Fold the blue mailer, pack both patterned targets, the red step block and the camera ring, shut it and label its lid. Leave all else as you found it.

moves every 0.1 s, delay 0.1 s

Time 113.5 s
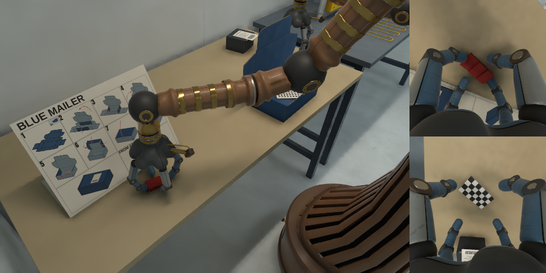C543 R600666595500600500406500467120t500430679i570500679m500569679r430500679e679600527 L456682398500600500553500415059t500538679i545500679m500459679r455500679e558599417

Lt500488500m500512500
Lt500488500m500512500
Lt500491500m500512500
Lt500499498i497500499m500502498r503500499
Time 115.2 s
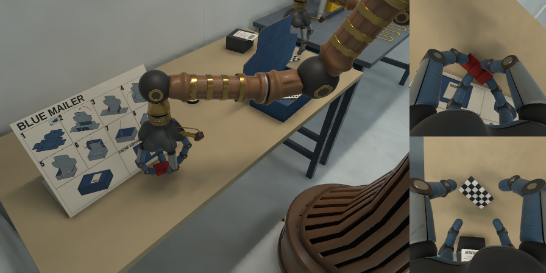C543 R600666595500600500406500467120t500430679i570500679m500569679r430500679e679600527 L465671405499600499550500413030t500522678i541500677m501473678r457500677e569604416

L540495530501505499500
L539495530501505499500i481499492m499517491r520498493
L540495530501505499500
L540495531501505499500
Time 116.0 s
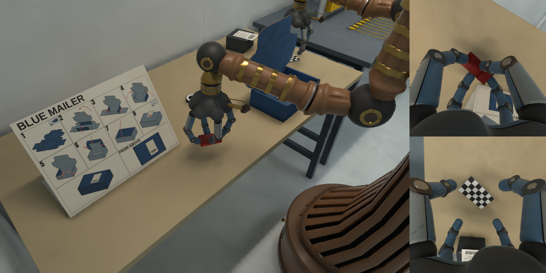C543 R600666595500600500406500467120t500430679i570500679m500569679r430500679e679600527 L499666432499600499537500407021t500518676i541500678m501477676r458502677e596611395

L538491531501505499500i481501492r520497492
L538490530501505499500e505500486
L539488531501505499500
L538488531501505499500
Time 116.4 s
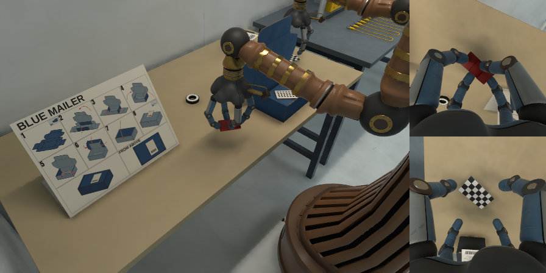C543 R600666595500600500406500467120t500430679i570500679m500569679r430500679e679600527 L516662446499600499530500405021t500518676i541501678m501477676r458502677e601611387

L537488531500504499500
L537488532500504499500
L536488532501505499500
L536488532501505499500
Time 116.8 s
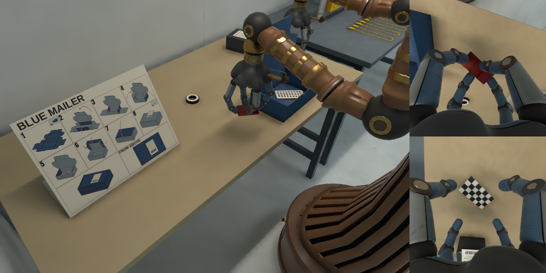C543 R600666595500600500406500467120t500430679i570500679m500569679r430500679e679600527 L532657460499600499523500403021t500518676i541501678m501477676r458502677e602611385

L536489533500505499500
L535490534500505499500
L534493534500505499500
L534496534500506499500
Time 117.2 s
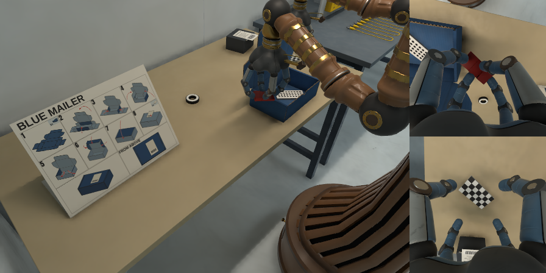C543 R600666595500600500406500467120t500430679i570500679m500569679r430500679e679600527 L548652475499600500516500401021t500518676i541501678m501477676r458502677e601611390

L535502536501506500500
L533507536501506500500
L530511533500506499500
L524513528501505499500
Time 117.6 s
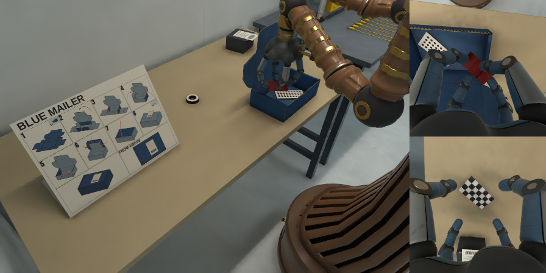C543 R600666595500600500406500467120t500430679i570500679m500569679r430500679e679600527 L563653491499600499507499400021t500518676i541501678m501477676r458502677e601611398

L514509516
hold
hold
Li481501492m499516491r520496492
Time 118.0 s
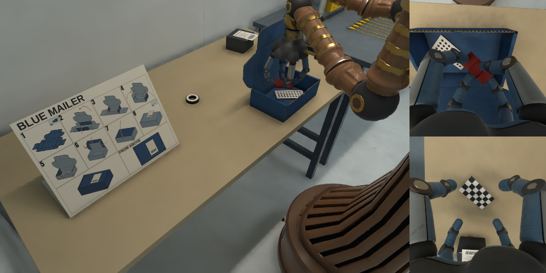C543 R600666595500600500406500467120t500430679i570500679m500569679r430500679e679600527 L570657499500600499503499400021t500518676i541501678m501477676r458502677e600611402

hold
hold
L500499498
hold
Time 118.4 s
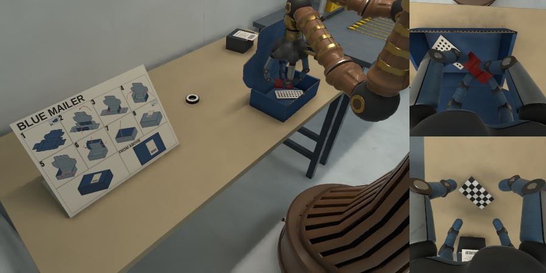C543 R600666595500600500406500467120t500430679i570500679m500569679r430500679e679600527 L570657499500600500503500400021t500518676i541501678m501477676r458501677e600611402

hold
hold
L498515500
L496531502
L496537501
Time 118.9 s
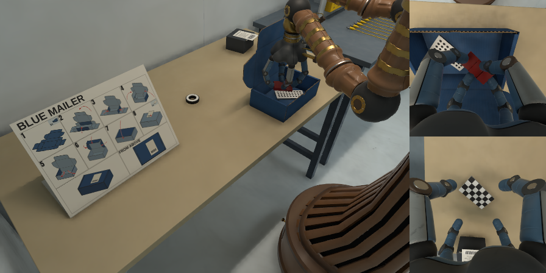C543 R600666595500600500406500467120t500430679i570500679m500569679r430500679e679600527 L569662499500600500503500400021t500518676i541501678m501477676r458501677e601611401

L498535501
L499530500
L499523499
L500517499
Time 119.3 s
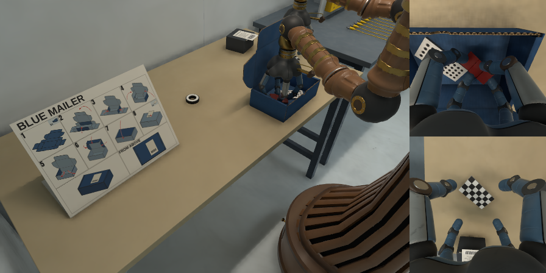C543 R600666595500600500406500467120t500430679i570500679m500569679r430500679e679600527 L568677500500600499503499400021t500518676i541501678m501477676r458501677e601611401

L500513499
L500508499
Lm498518490r520499492
Lt500491495i481499492m499519489r521500492
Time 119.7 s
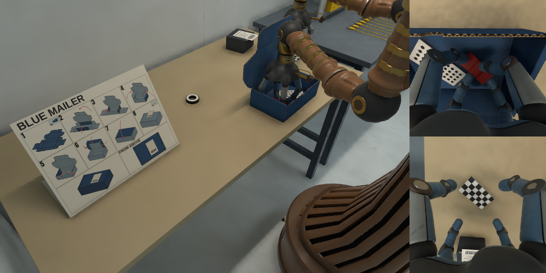C543 R600666595500600500406500467120t500430679i570500679m500569679r430500679e679600527 L568680500501600500503500400022t500517675i541501677m501475677r457500678e601611401

hold
Lt500491496i481500493m499518490r520500492
Lt500501499i488500496m499508494r514500495
L501504498t500517503i501500500m499488500r501500499
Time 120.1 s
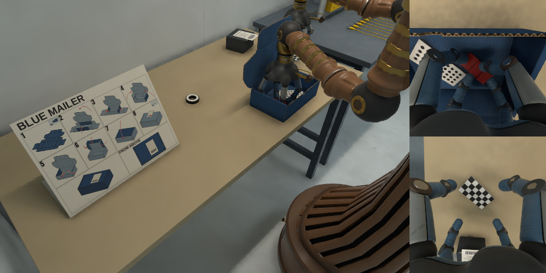C543 R600666595500600500406500467120t500430679i570500679m500569679r430500679e679600527 L568680500502600499502499400022t500517675i541500677m501476677r457501678e600611401

L501503498t500531504i510499502m499474502r492499501
L501500498t500531504i512499502m500472503r491499500
L501493498t500520501i512499502r491499501
L501485498t500507500i505500501m501488501r496500500
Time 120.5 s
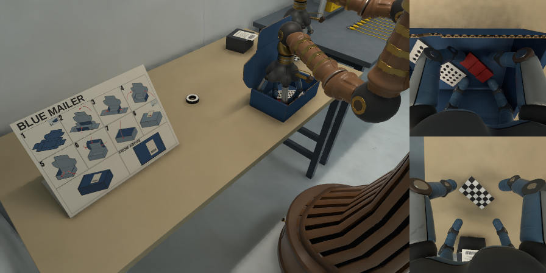C543 R600666595500600500406500467120t500430679i569500679m500569679r430500679e679600527 L568680500501600500503500400076t500548678i550500678m499452678r450500678e601611401

L501471498i501500500m501495500
L502459497m501500500r501500500
L504456496i499500500m500502500
L505461495m500503500
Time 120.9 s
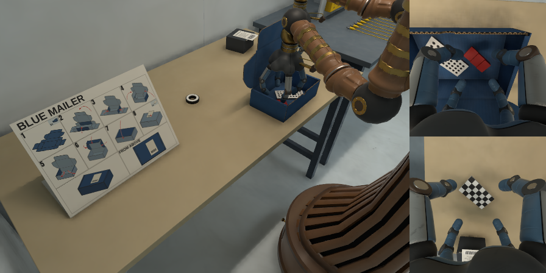C543 R600666595500600500406500467120t500430679i570500679m500569679r430500679e679600527 L569666499500600501503501400086t500552679i553500679m500446679r448500678e601611400

L503476496
hold
hold
hold
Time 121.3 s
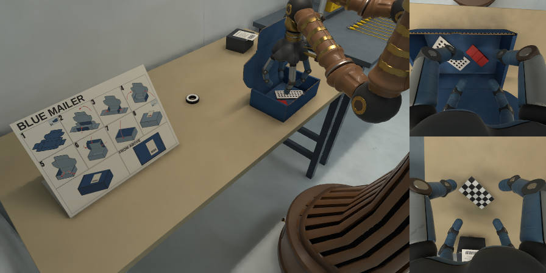C543 R600666595500600500406500467120t500430679i570500679m500569679r430500679e679600527 L570658498500600500503500400084t500552679i552500679m500448679r448500679e601611401

R500502499 L489496483
R500505499 L477492468t500497499i495500499m500505499r504500499
R500506499 L472491460t500499500i499500500m500501500r501500500
R500506499 L471491459t500497499i496500499m500504499r504500499e499499478
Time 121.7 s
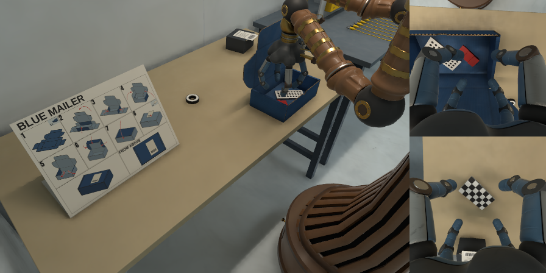C543 R600668595500600500406500467120t500430679i570500679m500569679r430500679e679600527 L563656490500600500503500400080t500551678i550500678m500450678r450500678e601611396

R501506499 L470492460t500500501i501500501m500499501r499500501
R501506499 L468492462
R501507500 L465492464t500501501
R500507500 L464493466
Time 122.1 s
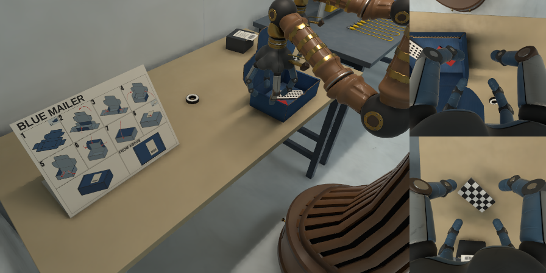C543 R600671595500600500406500467120t500430679i570500679m500569679r430500679e678600526 L549652472501600501502501400081t500550679i550500679m500450679r450500679e601611387

R500506499e501498504 L460495472
R501505499 L457497478
R501506500 L454500490499500501500
R500507499 L453503501
